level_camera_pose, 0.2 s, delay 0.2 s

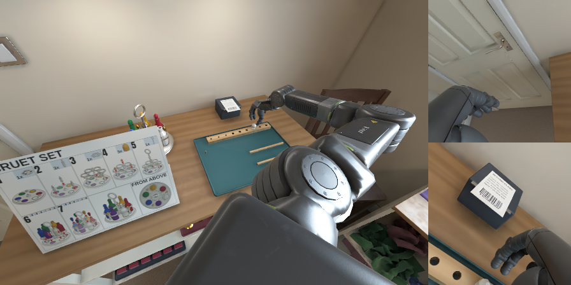R 221 527 648, 0 100 0, -35 0 94, 32, tips 15 23 124, 24 70 125, 6 70 125, -10 40 66, -21 39 60. L -580 145 78, 0 100 0, 81 0 -59, 96, tips 15 12 123, 21 -106 124, 4 -106 125, -13 -107 122, -28 -104 102. Base. Head -54 46. Camera 605, 1 73 68, 100 -2 0
R555632412500600500465500594032t500500500i500500500m500500500r500500500l500500500 L355536270500600500581500441096t500500500i500500500m500500500r500500500l500500500 B500500500 E500500

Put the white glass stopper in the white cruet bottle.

R555635412500600500466500594032m500499500
